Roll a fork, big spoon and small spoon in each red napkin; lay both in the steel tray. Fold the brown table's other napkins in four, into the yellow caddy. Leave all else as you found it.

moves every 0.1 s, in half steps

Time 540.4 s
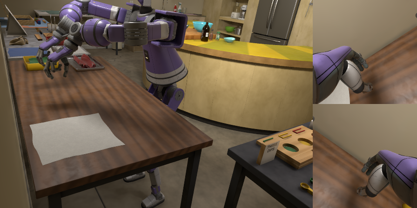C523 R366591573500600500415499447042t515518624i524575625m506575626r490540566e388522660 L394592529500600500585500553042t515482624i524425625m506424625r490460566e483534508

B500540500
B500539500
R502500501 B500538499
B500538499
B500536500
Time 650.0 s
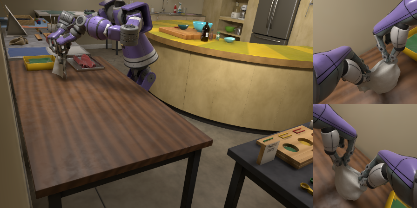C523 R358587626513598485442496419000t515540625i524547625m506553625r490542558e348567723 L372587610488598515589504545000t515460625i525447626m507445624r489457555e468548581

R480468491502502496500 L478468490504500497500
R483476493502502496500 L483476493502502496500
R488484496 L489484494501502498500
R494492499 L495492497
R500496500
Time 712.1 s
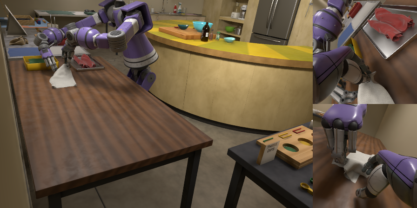C523 R350616629533593488536475410047t515515624i523576625m506577625r490540566e349571722 L369609635483598490552500414000t514462625i525449626m507447626r490457556e453558584

R477474501510500519500e483460498 L525522509502504496500
R483474502509498516500 L527524510502504496500
R492478502508500515500 L525524509503506495500
R502482501507500513500 L523524508504506493500
R508482502507500513500 L523524508504506493500
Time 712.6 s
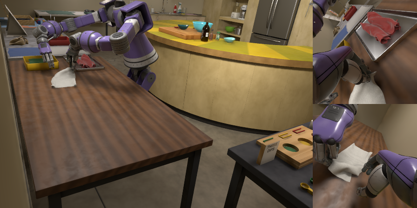C523 R345610629519598496539489409045t515517624i523576625m506577625r490540566e346563722 L376615637487599493548500412000t514462625i525449626m507447626r490457556e456560584

R510484503505500512500 L522522505504506493500
R511490506504500509500 L517518502503504495500
R509494505504500505500 L512512502502502496500
hold
L502502501
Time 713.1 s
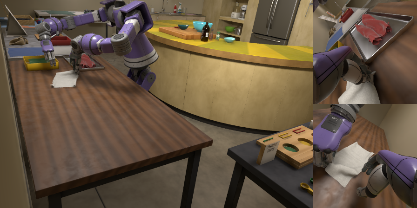C523 R347608630512599500540495408045t515517624i523576625m506577625r490540566e345559723 L380619638491599495545500411000t514462625i525449626m507447626r490457556e458561584

R500500500500500500500
hold
R500500500t500497500i500504500m500504500 Lt502484495m499507497
R502500496500502500500 L500502500t501493497i498500500m500500498r500501502
R503498495 Lt501508499i500487501m500487500r500501505
R503496490502504501500 L501502503t501519499i500481500m500484499r500503507
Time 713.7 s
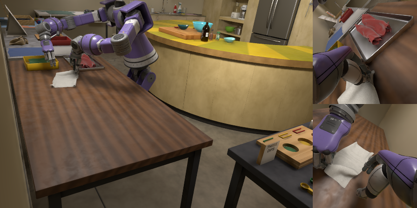C523 R348607630512599500539495408051t515514624i523580625m506580625r490540566e345559723 L380620638491599495545500411002t515461624i524446626m507444625r490458558e458561584

R504494488502504501500 L498502504t500522500i499478499m500480500r500502508
R504494488502504501500 L498500504t500514500
R504496488502504501500 L498498504
R504496488502506501500 L497494505i500498500
R504494488 L497492505
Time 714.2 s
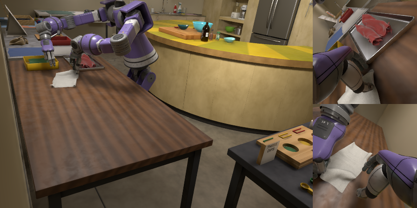C523 R349606627511599501535497406051t515514624i523580625m506580625r490540566e345558720 L380620639491599495545500411043t515482624i523425625m507424625r490460566e457561585

R504494488500504500500 L497488501501502498500
R504496488500506500500 L498482499502506496500
R503496490502506501500 L500472491503508495500
R503494490502504501500 L502466479503508495500
R504494488502504501500 L506468460502512496500
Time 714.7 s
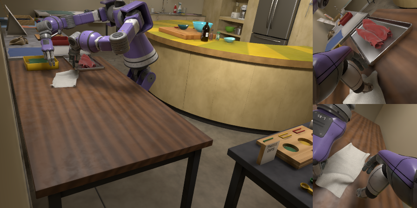C523 R350605624511599501531498405051t515514624i523580625m506580625r490540566e345557718 L380613638493600498540500408043t515482624i524424625m507424625r490460566e456559584

R505494487502504501500 L509480446500516496500e508480493
R504494488502504501500 L508496434500518496500e505486496
R503496490502504501500 L508512434501518494500e503496499
R504496488500506500500 L509522446502516496500
R504496488500506500500 L506528464500510500500
